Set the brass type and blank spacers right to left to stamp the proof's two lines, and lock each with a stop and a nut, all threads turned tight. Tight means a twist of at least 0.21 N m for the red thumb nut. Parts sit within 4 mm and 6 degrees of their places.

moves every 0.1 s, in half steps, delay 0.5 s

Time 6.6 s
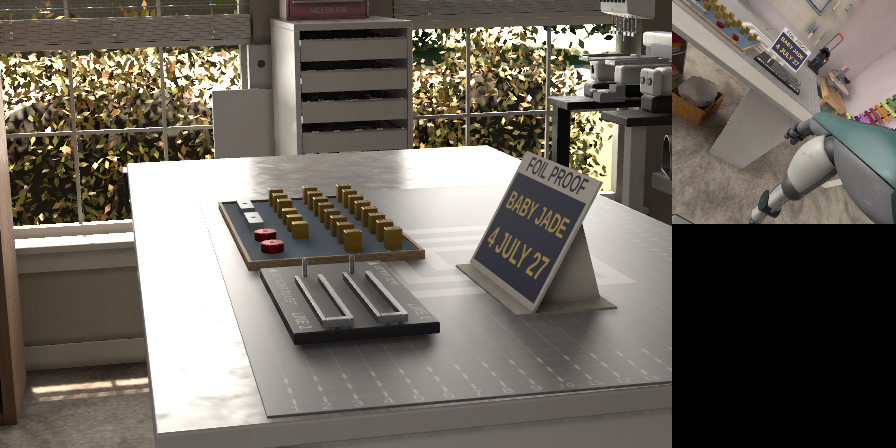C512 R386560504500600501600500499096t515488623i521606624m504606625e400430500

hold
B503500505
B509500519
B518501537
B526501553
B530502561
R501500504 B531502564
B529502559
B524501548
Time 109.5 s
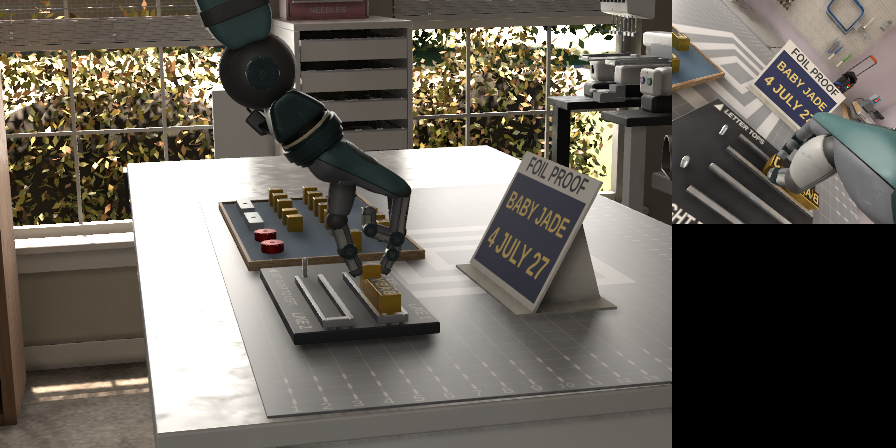C512 R506571537500600500598500518007t515531624i516561625m507545563e441439520

R500502500
hold
hold
Rt501506498i501494498
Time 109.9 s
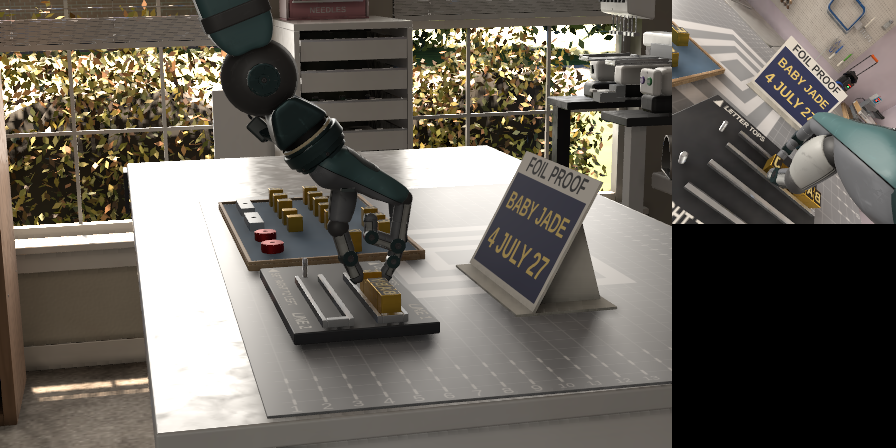C512 R506572536500600500598500518007t515531624i516561625m507545563e441440520

R500502500t499500500i500499500
Rt500498500i500502500
Rt500496500i500504500
Rt501495500i500507500m500500502
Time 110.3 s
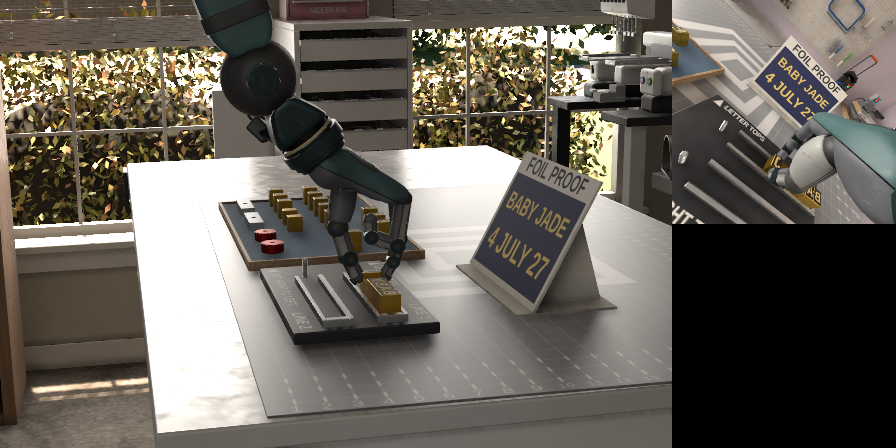C512 R506572536500600500598500518007t515531624i516561625m507545563e441440520

Rt500495500m500497504
Rt500498500m500498507
R500500500500500500500m500499507
Rm500501506
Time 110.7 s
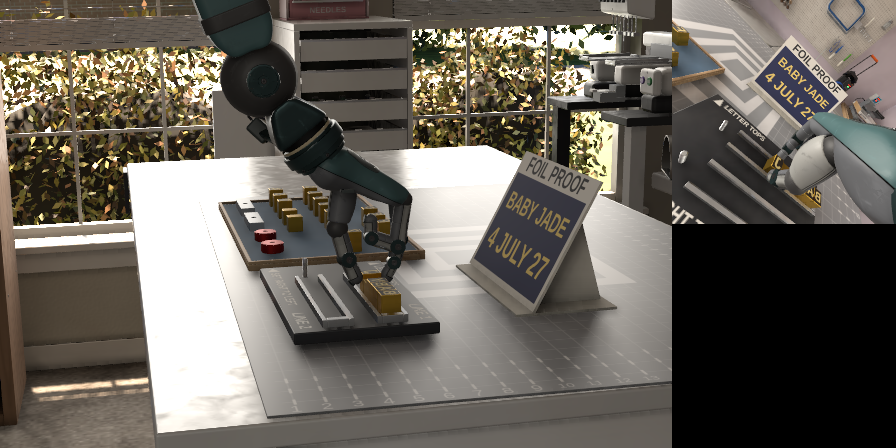C512 R506572536500600500598500518012t515527624i516564625m507545563e441440520

R500498500
R500490500
R500480500m500501502
R503470503
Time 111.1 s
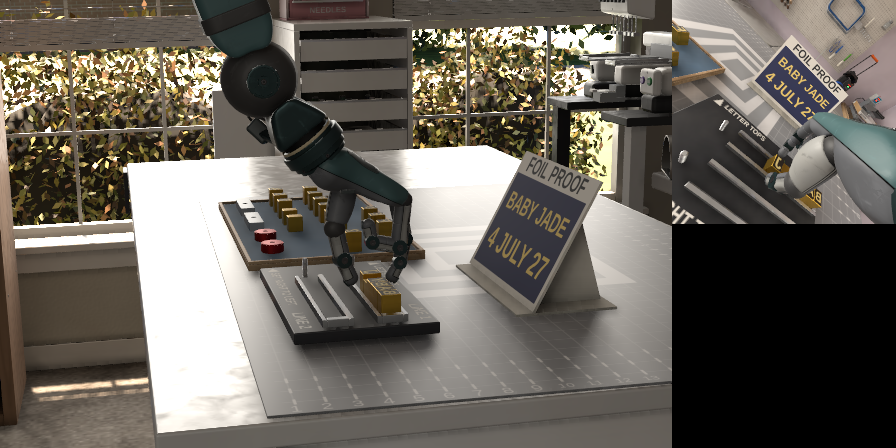C512 R506572536500600500598500518016t515524624i516569625m507542571e441440520

R512460504
R523464508
R535478512
R532494511
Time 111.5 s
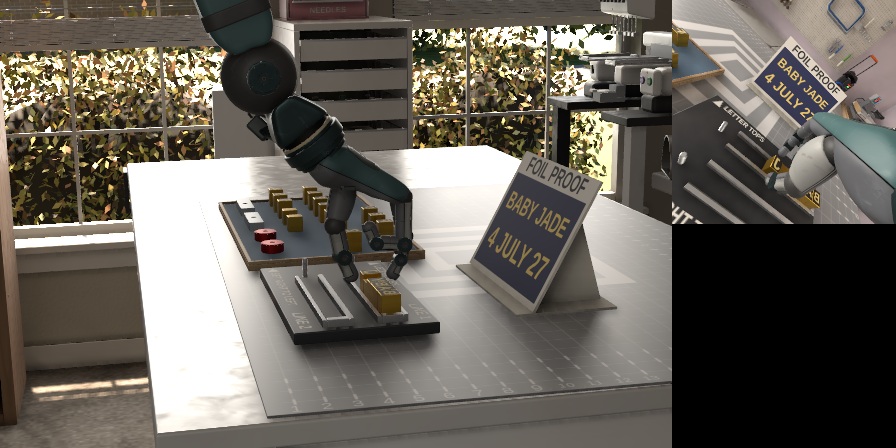C512 R506570536500600500598500518017t515524624i516569625m507543573e441438520

R517500506
hold
hold
hold
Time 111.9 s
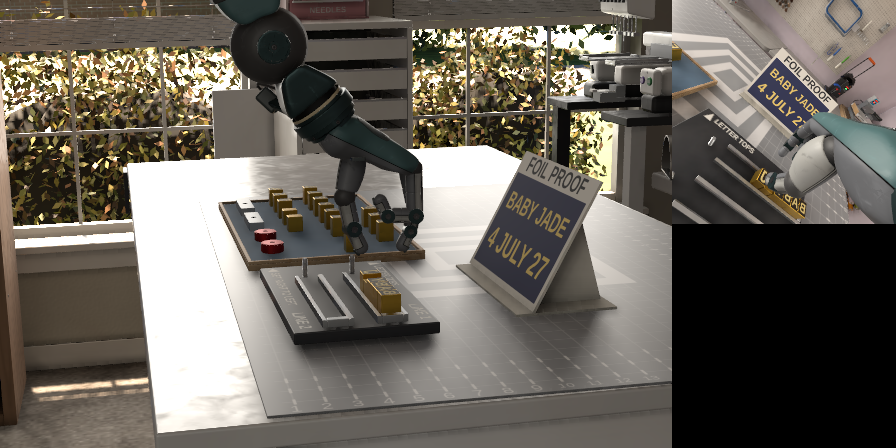C512 R512563538500600500598500519017t515524624i516569625m507544574e440435520

B502500500
B507500500
B515500500
B524500500
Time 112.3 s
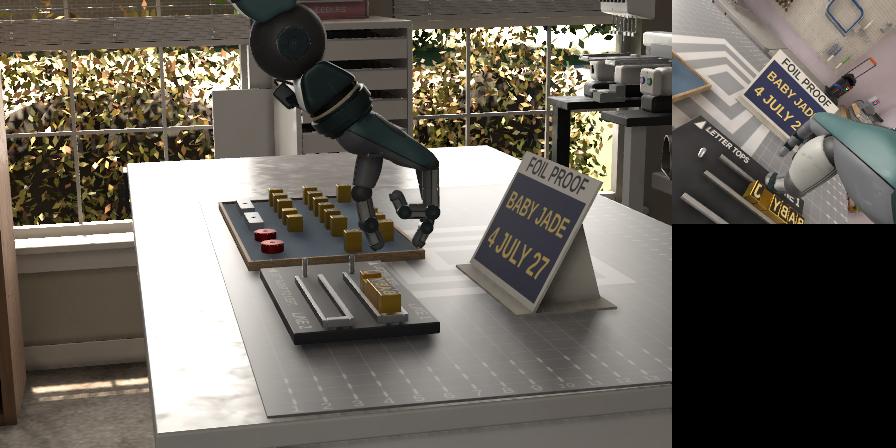C512 R513563538500600500598500519017t515524624i516569625m507544574e440436520

B532500500
B540500500
B546500500
B552500500
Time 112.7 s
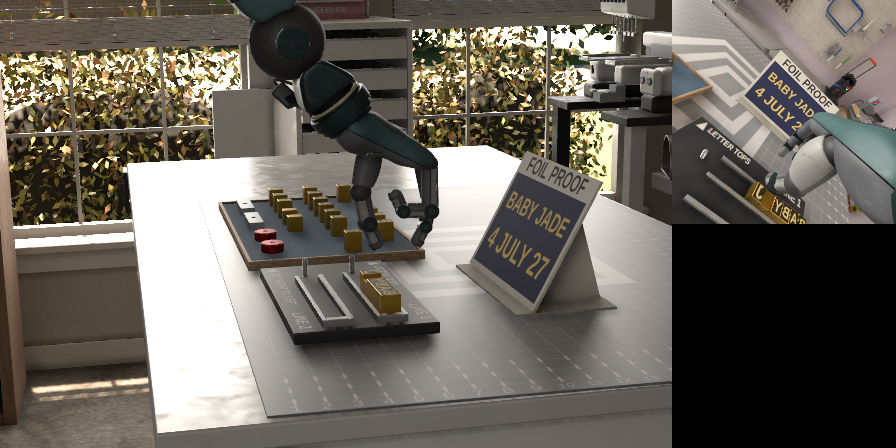C512 R512563542500600501598500519017t515524624i516569625m507544574e439436523

B557500499
B562500499
B566500499
B569500500
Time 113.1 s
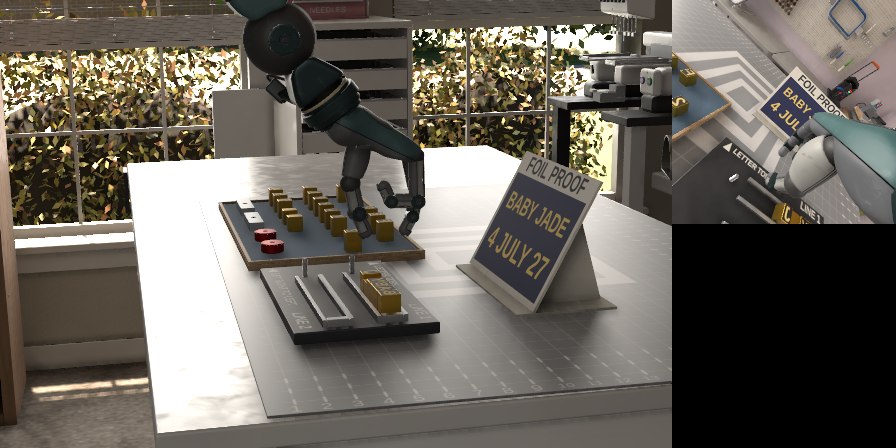C512 R509563557500600500598500519017t515524624i516569625m507544574e436436539

B571500500
B572500500
B572500500
B571500500
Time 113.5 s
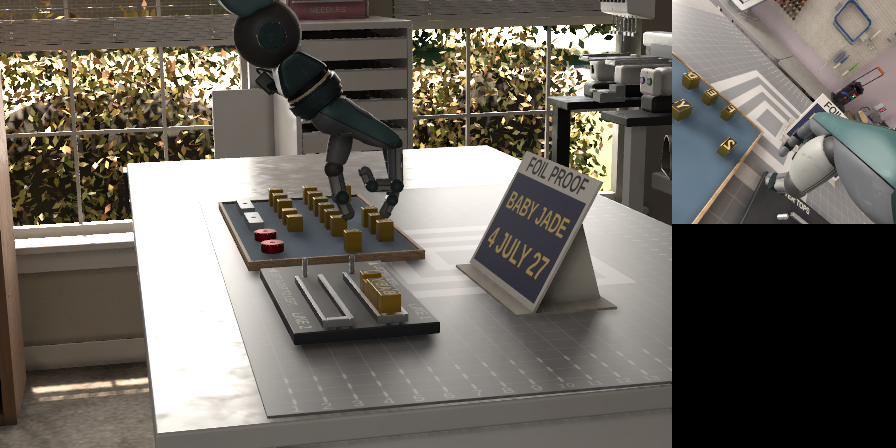C512 R505563583500600500598500518017t515524624i516569625m507544574e432436565

B569500499
B566500499
B562500500
B558500500
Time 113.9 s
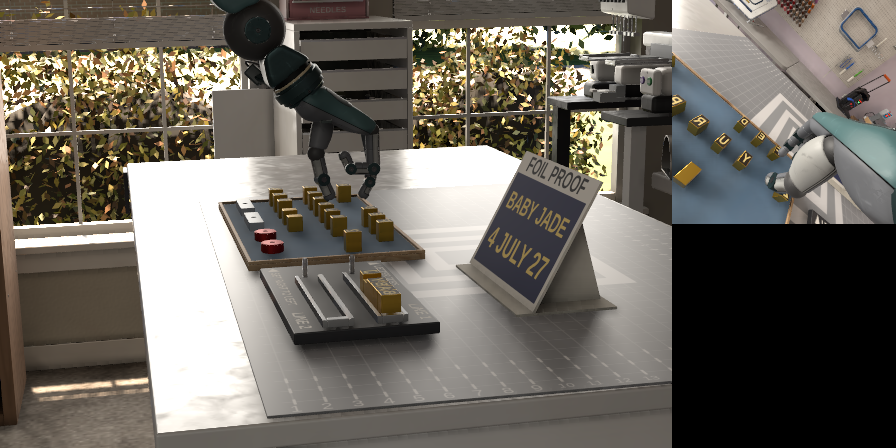C512 R498563617500600500598500518017t515524624i516569625m507544574e426436595

B553500500
B546500500
B539500500
R501500497500500500500 B532500499
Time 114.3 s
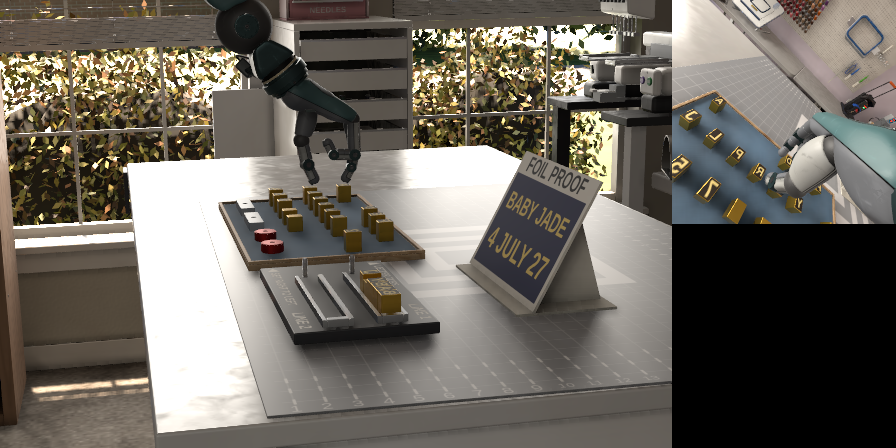C512 R493563641500600500598500518017t515524624i516569625m507544574e420436623

B524500499
B516500500
B507500500
hold
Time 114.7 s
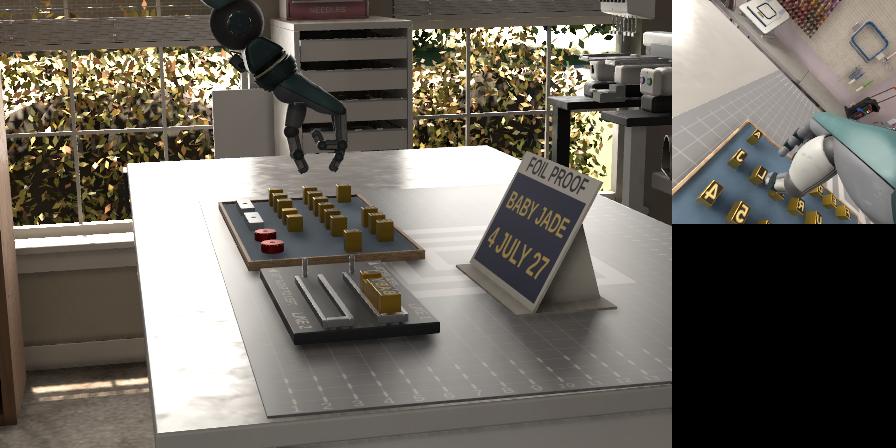C512 R490563661500600500598500518017t515524624i516569625m507544574e417436643

hold
hold
hold
hold
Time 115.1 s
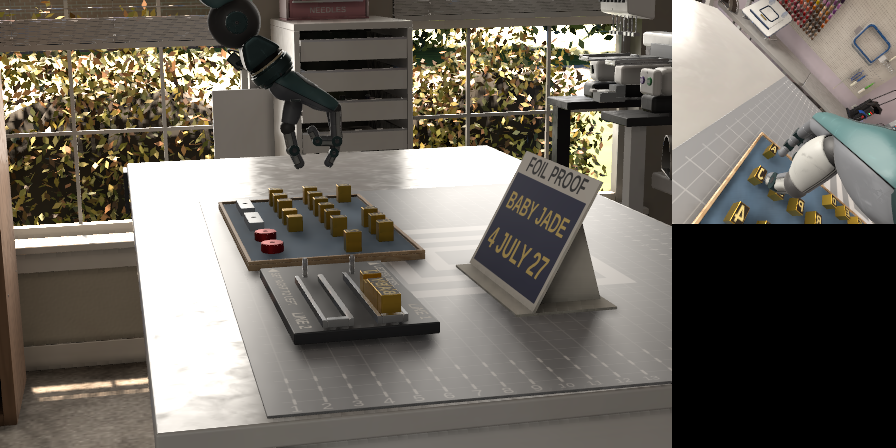C512 R488564668500600500598500518017t515524624i516569625m507544574e415436651

hold
hold
hold
hold
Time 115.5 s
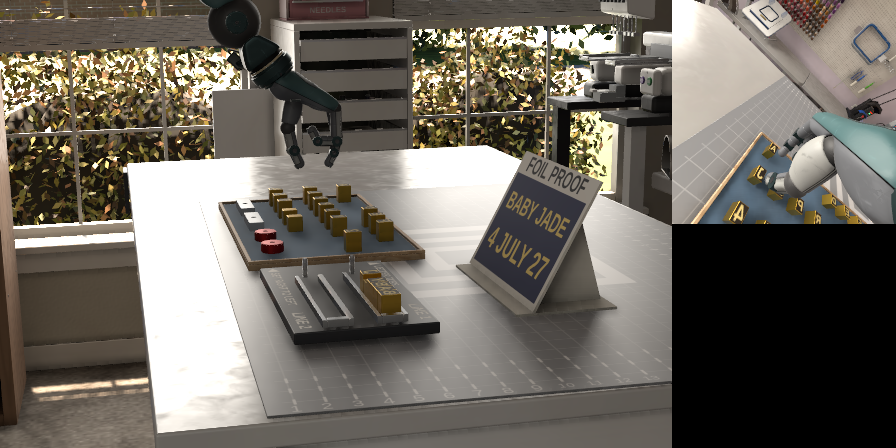C512 R488564668500600500598500518017t515524624i516569625m507544574e415436650

R517502504
R535506507
R548516511500498500500
R552526512
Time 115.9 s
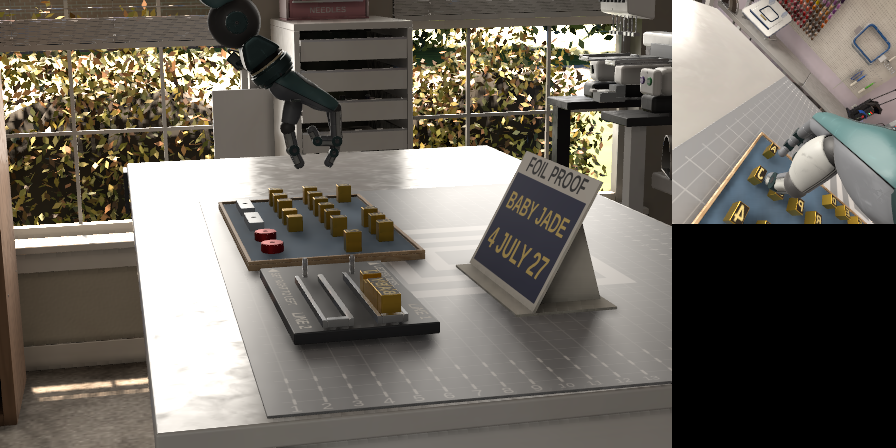C512 R488563668500600500598500518017t515524624i516569625m507544574e415436650

R535538507
R514542503
R500534500t500504499i500496499m500500499
R498522501t500504500i499496500m499500500
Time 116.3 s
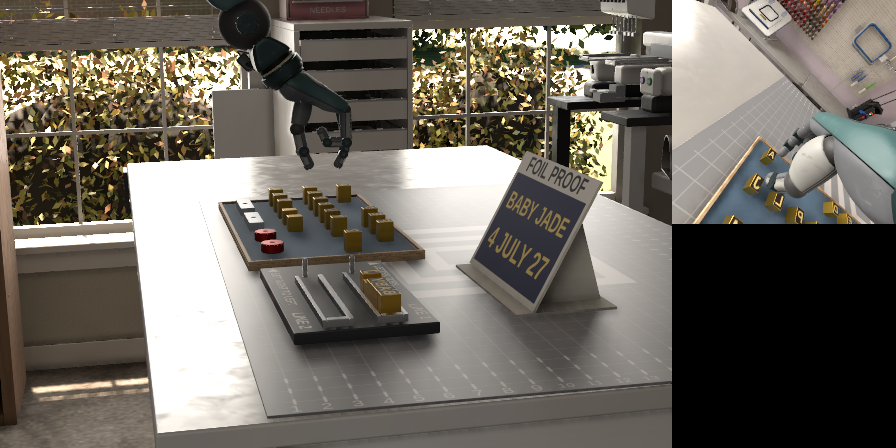C512 R496566670500600500598500519017t515524624i516569625m507544574e416441651

R500512500
Rt500502501i500497501
Rt500503500i500496500
R500500500t500504500i501494500
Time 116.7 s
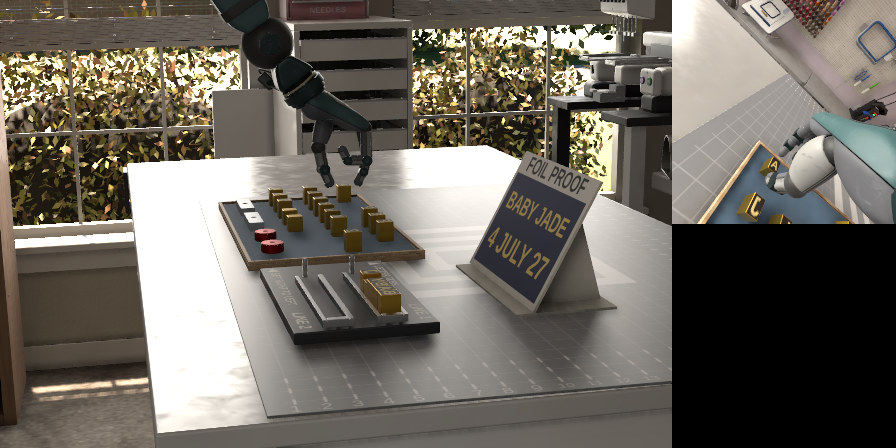C512 R499573671500600500598500519016t515525624i516568625m507544574e417452651

Rt500504500i501494500
Rt500501499i500497499
Rt501506498i501493497m500500498
Rt501511497i501489496m501500497
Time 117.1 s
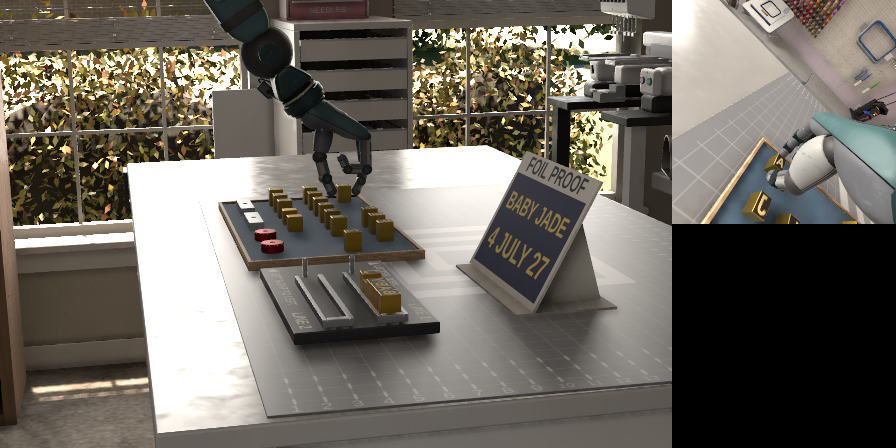C512 R499575671500600500598500519009t515529624i515563626m506544574e417454651

R499498498t501513496i502489496
R499486498t501513496m500500497
R498470501i502489496m500500497
R491452499t501512497m500500497
R479444496m500500497
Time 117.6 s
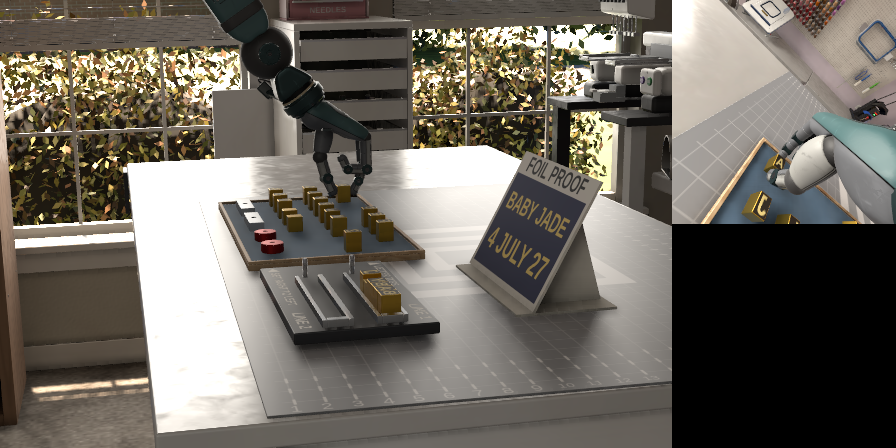C512 R500575671500600500598500519007t515530624i516560625m506544573e417454651

R448458488
R421480484m500500497
R421494484
R437498488m500500497
